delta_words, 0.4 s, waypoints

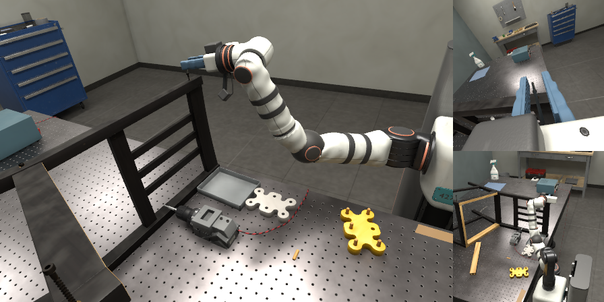R -132 253 795, -87 17 45, 47 4 88, 25. Camera 627, -5 56 82, 100 10 0

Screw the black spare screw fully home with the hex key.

R left 1 down 5 away 3 tipaway 2 tipleft 4 close 12
